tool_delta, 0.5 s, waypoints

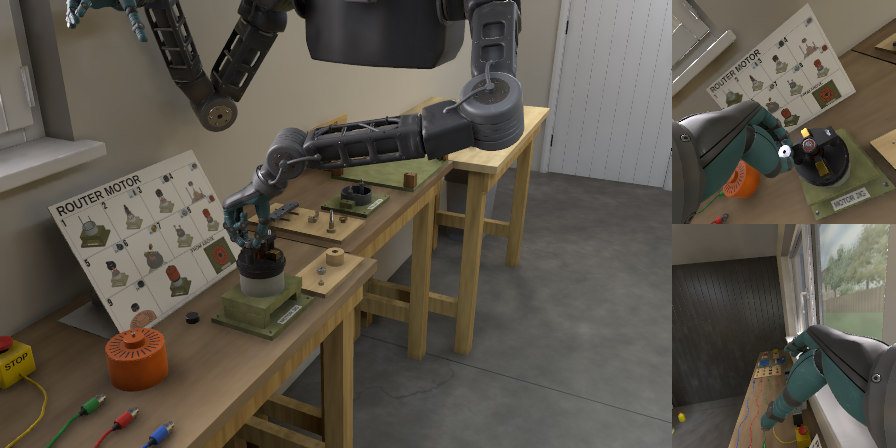R -405 123 1182, 22 62 -75, -74 -39 -54, 96, tips 15 -12 123, 21 106 124, 4 106 125, -13 107 122. L -173 524 1124, 0 100 0, 91 0 -42, 13, tips 14 -32 124, 23 -60 126, 6 -61 125, -10 -42 57. Base. Camera 1548, 0 40 92, 100 1 0

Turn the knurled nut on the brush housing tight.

R500500500t500500500 L500500501500500605487t502486496i498509497m500507497r500500500 B500500500
